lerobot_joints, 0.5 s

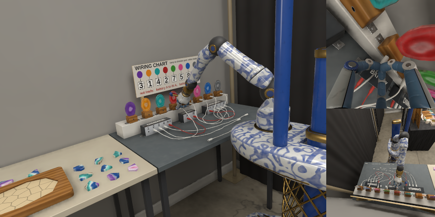R joints -17 44 -16 95 11 1 65, 726 33 928, 68 -7 -73, 27 -90 34, 0, tips 0 -8 133, 5 4 131, -7 7 134. Torso joints 543. Base. Camera -491 943 1347, 81 -52 -26, -56 -82 -11
{"j1.pos": -17.3, "j2.pos": 43.8, "j3.pos": -15.9, "j4.pos": 94.9, "j5.pos": 11.2, "j6.pos": 0.9, "j7.pos": 65.2, "grip.pos": 0, "thumb_x.pos": 0.0, "thumb_y.pos": -8.0, "thumb_z.pos": 133.4, "index_x.pos": 5.0, "index_y.pos": 3.6, "index_z.pos": 130.7, "middle_x.pos": -7.0, "middle_y.pos": 7.4, "middle_z.pos": 134.1, "t1.pos": 542.9, "forward.pos": 0.0, "left.pos": 0.0, "turn_left.pos": 0.0}

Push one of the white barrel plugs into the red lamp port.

{"j1.pos": -16.9, "j2.pos": 44.9, "j3.pos": -15.8, "j4.pos": 92.7, "j5.pos": 11.2, "j6.pos": 1.5, "j7.pos": 65.2, "grip.pos": 11, "thumb_x.pos": 0.0, "thumb_y.pos": 12.0, "thumb_z.pos": 116.4, "index_x.pos": -14.9, "index_y.pos": -8.4, "index_z.pos": 109.7, "middle_x.pos": 17.0, "middle_y.pos": -9.5, "middle_z.pos": 107.1, "t1.pos": 542.9, "forward.pos": 0.0, "left.pos": 0.0, "turn_left.pos": 0.0}
